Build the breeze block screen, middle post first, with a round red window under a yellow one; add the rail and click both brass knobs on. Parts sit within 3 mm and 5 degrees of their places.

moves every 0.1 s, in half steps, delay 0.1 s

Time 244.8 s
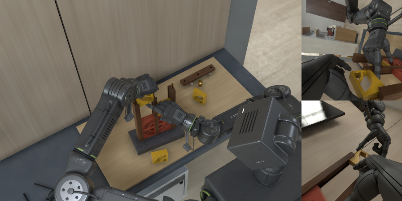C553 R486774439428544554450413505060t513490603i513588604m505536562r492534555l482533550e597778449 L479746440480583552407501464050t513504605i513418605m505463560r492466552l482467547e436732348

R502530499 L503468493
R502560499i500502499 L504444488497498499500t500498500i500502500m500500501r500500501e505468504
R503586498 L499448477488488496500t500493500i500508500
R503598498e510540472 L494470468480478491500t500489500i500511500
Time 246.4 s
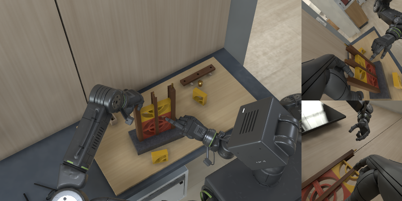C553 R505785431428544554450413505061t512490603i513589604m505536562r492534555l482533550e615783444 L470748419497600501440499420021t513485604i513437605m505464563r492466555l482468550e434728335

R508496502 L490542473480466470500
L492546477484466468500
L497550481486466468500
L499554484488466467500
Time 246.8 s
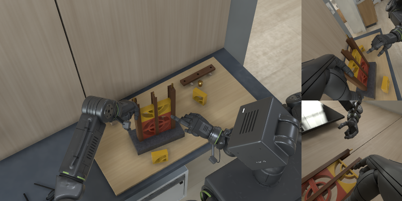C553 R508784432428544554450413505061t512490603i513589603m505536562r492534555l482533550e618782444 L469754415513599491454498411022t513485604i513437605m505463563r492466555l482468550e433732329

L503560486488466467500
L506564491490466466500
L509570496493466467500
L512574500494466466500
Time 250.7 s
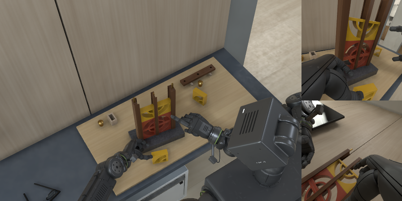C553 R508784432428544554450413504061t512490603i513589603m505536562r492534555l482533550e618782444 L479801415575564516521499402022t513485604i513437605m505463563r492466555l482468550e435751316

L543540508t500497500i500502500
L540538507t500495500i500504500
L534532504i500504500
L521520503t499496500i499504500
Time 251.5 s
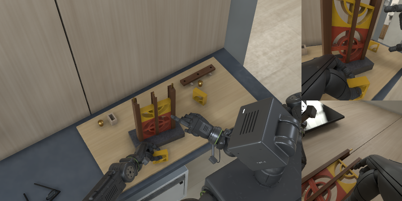C553 R508784432428544554450413504061t512490603i513589603m505536562r492534555l482533550e618782444 L488810417575564516521500402010t513477605i513445605m505463561r492466555l482468550e435754324

Lt500501500i500505500
Lt500497499i500502499
L503502498t501492498i501506498m500500501r500500499
Lt501488497i502510496m500500498r500500497l501499498
Lt501487497i502512496
Lm500500497
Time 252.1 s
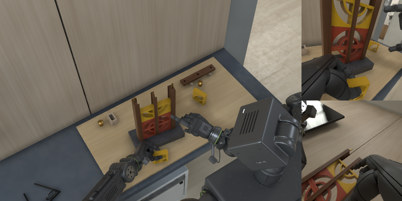C553 R508784432428544554450413505061t512490603i513589603m505536562r492534555l482533550e618782444 L488810417575565516521500402008t513476604i513448605m505463560r492466554l482467549e435754324

Li502510497r500500498l500500498
Lm500500497r500500498
Lr500500498l500500498
hold
Lm500500498r500500498l500499498
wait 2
Lm500499498r500499499l500499498
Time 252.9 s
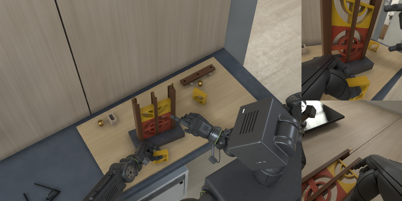C553 R508784432428544554450413505061t512490603i513589603m505536562r492534555l482533550e618782444 L488810417575564516521500402007t513475604i514448605m505463554r492466549l482466544e435754324

L502496499e499492506
L502474499
L502446499t500490497i500510497r500499499
L505412497500498500500t501494498i500506498
L508390495500494500500t501495499i500505499m500501501r500499500l500500501
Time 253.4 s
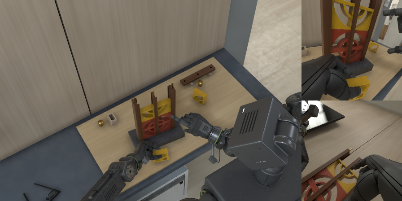C553 R508784432428544554450413505061t512490603i513589603m505536562r492534555l482533550e618782444 L488807417575564516521500402008t512475604i513448605m505462553r492465548l482465543e434751323

L513374491500492500500t502494498i501506498m500501502
L513368491500490500500t502492498i501508498
L511366495500490500500t501491498i501509497
L506366501500490500500t501490498i501510497m500500499
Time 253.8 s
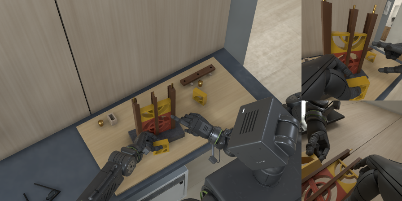C553 R508784432428544554450413504061t512490603i513589603m505536562r492534555l482533550e618782444 L489787416574564519525500403008t513476604i513447605m505463554r492464548l481465543e434744318

L499368513502490499500t501489497i502511496m500499499r499499499
L490370525502490499500t501488497m500499499e500456514
L483376540502492499500l501500499
R500498500 L476382551500492500500m500500499
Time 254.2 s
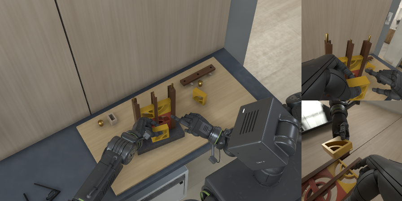C553 R508784432428544554450413504061t512490603i513589603m505536562r492534555l482533550e618782444 L489765418573564524531500405008t513476604i513448605m506462553r491464547l481465543e434738316

R483490496 L472386559500492500500
R461482492 L468388564500492500500
R437472488 L465392568500492500500
R421464485e407506511 L464402566501492502500
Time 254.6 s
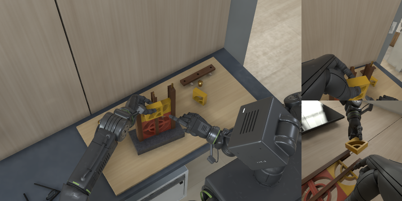C553 R506783431428544554450413505061t512490603i513589603m505536562r492534555l482533550e615782444 L484746427572565526535499406007t513475604i513448605m506462552r491464547l482465543e434731325

R424464485e408500510 L470438560503492501500
R435470488e423496507 L473478551
R461482492 L484502534
R482490495
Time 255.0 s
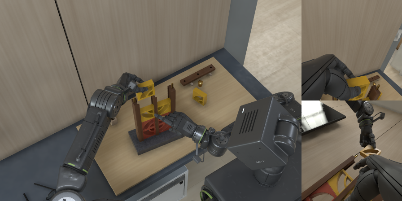C553 R493778430428544554450413505061t512490603i513589603m505536562r492534555l482533550e601783445 L478734438570565529539500408007t513475604i513448605m506462552r491464547l482465543e434726334

hold
L504500499
hold
hold
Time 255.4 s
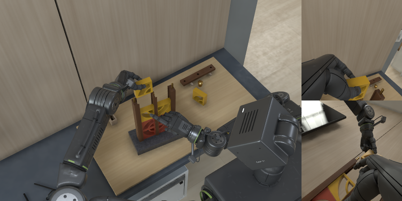C553 R491777429428544554450413505061t512490603i513589603m505536562r492534555l482533550e598783445 L477735441570564530539500408007t513475604i513448605m506462552r491464547l482465543e434727336

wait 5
R502498499
hold
R499496506 L503502498498500501500
R492490524 L504512499495500503500
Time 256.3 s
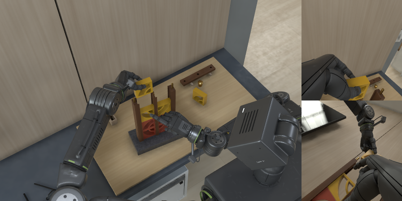C553 R490776429428544554450413505061t512490603i513589603m505536562r492534555l482533550e598783446 L477735441570564530539500408007t513475604i513448605m506462552r491464547l482465543e434727336

R485486543 L506524501492500505500
R480482554 L506530501
R482484550 L504528499
R489488531 L504518499
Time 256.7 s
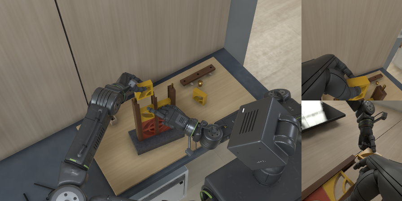C553 R488775436428544554450413505061t512490603i513589603m505536562r492534555l482533550e598781447 L477739441569567528539498408007t513475604i513448605m506462552r491464547l482465543e434727337

Re498488508 L506512498
L506512498e501498502
L504520499
L503526501
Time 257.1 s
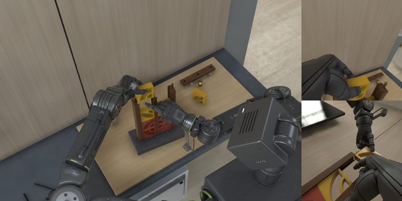C553 R486774439428544554450413504061t512490603i513589603m505536562r492534555l482533550e598779448 L478742441569567528539498408007t513475604i513448605m506462552r491464547l482465543e434728337

L502528499
hold
L503508498
Lt502488496i501511497
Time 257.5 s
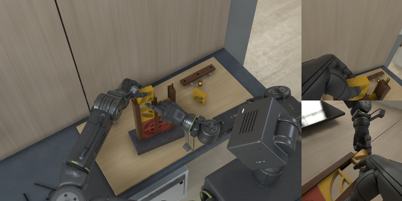C553 R486773439428544554450413505061t512490603i513589603m505536562r492534555l482533550e597779449 L478746441569567528539498408007t513475604i513448605m506462552r491464547l482465543e434729336

hold
hold
hold
hold
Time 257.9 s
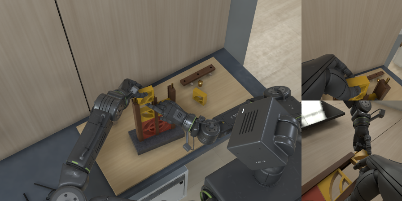C553 R486773439428544554450413505061t512490603i513589603m505536562r492534555l482533550e597779449 L478747441569567528539498408007t513474604i513447605m506462552r491464547l482465543e434729336

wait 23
Lt501490497i502513496
hold
hold
hold
hold
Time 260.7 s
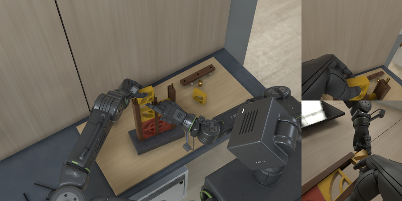C553 R486773439428544554450413505061t512490603i513589603m505536562r492534555l482533550e597779449 L478747441569567528539498408007t513475604i513447605m506462552r491464547l482465543e434729336

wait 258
Lt501490498i502513495
hold
hold
hold
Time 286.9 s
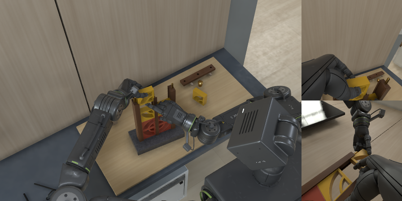C553 R486773439428544554450413505061t512490603i513589603m505536562r492534555l482533550e597779449 L478747441569567528539498408008t512476605i513449605m506462552r491464547l482465543e434729336

Lt502487497i502510497
hold
hold
hold
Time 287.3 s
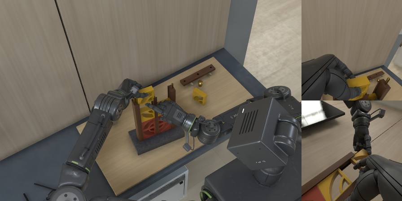C553 R486773439428544554450413504061t512490603i513589603m505536562r492534555l482533550e597779449 L478747441569567528539498408008t512476605i513448605m506462552r491464547l482465543e434729336

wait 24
Lt503488496
hold
hold
hold
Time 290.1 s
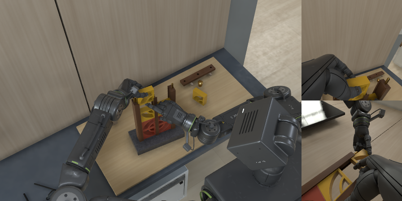C553 R486773439428544554450413505061t512490603i513589603m505536562r492534555l482533550e597779449 L478747441569567528539498408008t513476604i514448605m506462552r491464547l482465543e434729336

hold
hold
hold
hold
hold
hold
hold
hold
hold
hold
hold
hold
hold
hold
hold
hold
hold
hold
hold
hold
hold
hold
hold
hold
hold
hold
hold
hold
hold
hold
hold
hold
hold
hold
hold
hold
hold
hold
hold
Lt501488497
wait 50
Li501510497
hold
hold
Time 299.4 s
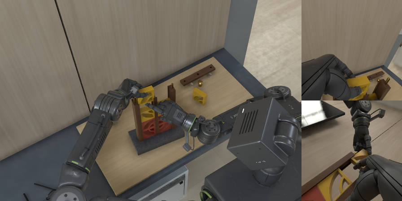C553 R486773439428544554450413505061t512489603i513589603m505536562r492534555l482533550e597779449 L478747441569567528539498408008t513476604i514448605m506462552r491464547l482465543e434729336

hold
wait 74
Lt500488496
hold
hold
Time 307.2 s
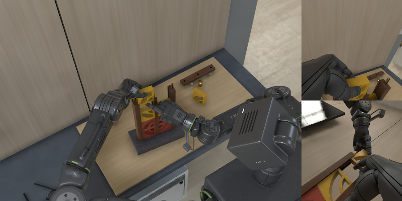C553 R486773439428544554450413505061t512489603i513589603m505536562r492534555l482533550e597779449 L478747441569567528539498408007t513475604i513447605m506462552r491464547l482465543e434729336

hold
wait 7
Lt502488497
hold
hold
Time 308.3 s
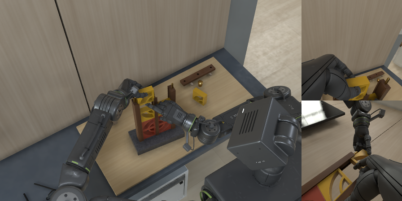C553 R486773439428544554450413505061t512489603i513589603m505536562r492534555l482533550e597779449 L478747441569567528539498408007t512475604i513447605m506462552r491464547l482465543e434729336

hold
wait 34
Lt503488496
hold
hold
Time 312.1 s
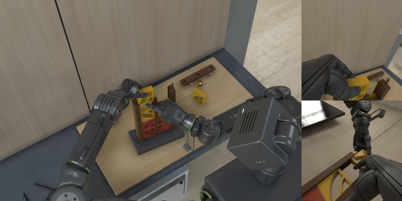C553 R486773439428544554450413505061t512489603i513589603m505536562r492534555l482533550e597779449 L478747441569567528539498408007t513475604i513447605m506462552r491464547l482465543e434729336

hold
hold
hold
hold
hold
hold
hold
hold
hold
hold
hold
hold
hold
hold
hold
hold
hold
hold
hold
hold
Lt501489497
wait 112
Lt500489497i502512496
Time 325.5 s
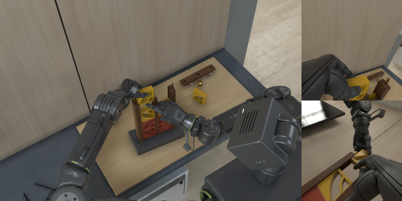C553 R486773439428544554450413505061t512489603i513589603m505536562r492534555l482533550e597779449 L478747441569567528539498408007t513475604i513447605m506462552r491464547l482465543e434729336

hold
hold
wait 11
Lt502488497i501511497
hold
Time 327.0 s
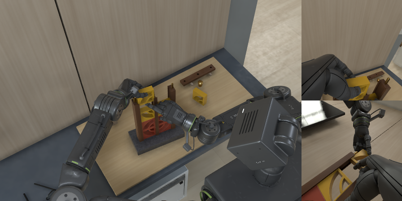C553 R486773439428544554450413505061t512489603i513589603m505536562r492534555l482533550e597779449 L478747441569567528539498408007t512475604i513448605m506462552r491464547l482465543e434729336

hold
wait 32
Lt501489497i502513496
hold
hold
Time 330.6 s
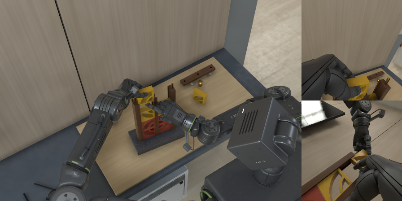C553 R486773439428544554450413505061t512489603i513589603m505536562r492534555l482533550e597779449 L478747441569567528539498408007t512475604i513447606m506462552r491464547l482465543e434729336

Lt501493498i501507498
Lt500499500i500501500
R502500499 Lt500501500i500499500
Lt500501500i500499500
Lt500502500i500498500
Lt500502500i500498500
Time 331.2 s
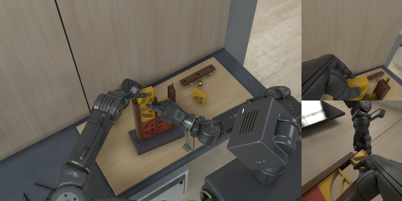C553 R486774439428544554450413504060t512489603i513588604m505536562r492534555l482533550e597779449 L478747441569567528539498408010t512477605i513445606m506462552r491464547l482465543e434729336

Lt500507500i500493500m500501502r500501502l500501502
Ri500501500 Lt500507500i500492500m500501506
Ri500502500 Lm500501507r500502505l500502505
Lm500501506r500500504l500500503
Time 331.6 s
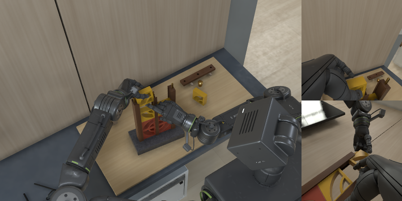C553 R486774439428544554450413504060t512489603i513588604m505536562r492534555l482533550e597779449 L478747441569567528539498408020t512483605i512438606m506463556r491465549l482466544e434729336

Li500500499m500500504r500500503l500500502
Lt501501500r500500502l500500501
Lm500499502l500500501
Ri501502499 Lr500500502l501500501
Ll501500501
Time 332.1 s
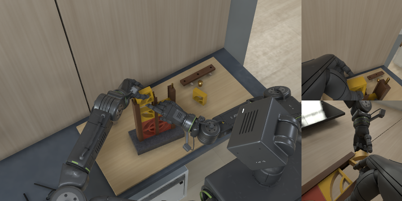C553 R486774439428544554450413505061t512489603i513588604m505536562r492534555l482533550e597779449 L478747441569567528539498408022t513485605i513437605m506463562r491465554l481467548e434729336

Lr500500501
R502506499 L501492497r500501501l500500501
R502524499 L498474497
R504536495i499506498 L495456496
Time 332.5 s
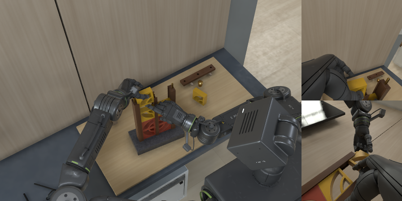C553 R486774439428544554450413504059t512489603i514586605m505536562r492534555l482533550e597779448 L478746441569567528539498408022t513485605i513437605m506463562r491466555l482467549e434729336

R508534487 L494448494
R514520477i499506497 L495452496
R518502462e502510492 L498470497
R533488459e509504496
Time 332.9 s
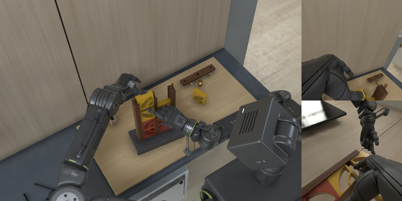C553 R487779437428544554450413505061t512489603i513590604m505536562r492534555l482533550e599782446 L476738440569567528539498408022t513485605i513437605m506463562r491466555l482467549e434727336

R561478472500504500500i500502499e537496502
R590478499498508501500i501500500e573488505 L515496497t500505500i500495500
R611482528498512501500e603476504 L544488498t500510500i500490500
R619488551501514502500i500501500e621462502 L579484501t500515500i500485500
